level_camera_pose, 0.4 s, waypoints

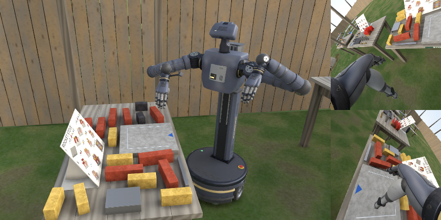R -1 684 1553, 0 100 0, -18 0 -98, 96, tips 15 -12 123, 21 106 124, 4 106 125, -13 107 122, -28 104 102. L 463 577 1395, 0 100 0, 63 0 78, 96, tips 15 12 123, 21 -106 124, 4 -106 125, -12 -107 122, -28 -104 102. Base. Camera 951, 0 43 90, 100 0 0
R500671638500600500482500402096t500500500i500500500m500500500r500500500l500500500 L616644599500600500563500578096t500500500i500500500m500500500r500500500l500500500 B500500500

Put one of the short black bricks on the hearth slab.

R494675646500600500468500405077t500514501i500485502m500486500r500486500l500491505 L616644599500600500563500578077t500486501i500515502m500514500r500514500l500509505
